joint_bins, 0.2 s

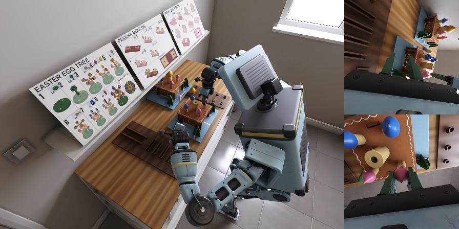R joints 139 31 -93 106 -72 92 -106, 460 -106 1018, -1 1 -100, 1 -100 -1, 33. L joints 116 72 -76 125 91 -50 66, 510 219 1022, 50 -56 -66, 1 -75 66, 33. Torso joints 377. Base. Camera 180 771 1858, 36 -57 -74, -86 -51 -1

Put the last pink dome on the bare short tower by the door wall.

127 128 128 129 127 127 128 66 128 128 128 128 128 128 128 76 128 128 128 128
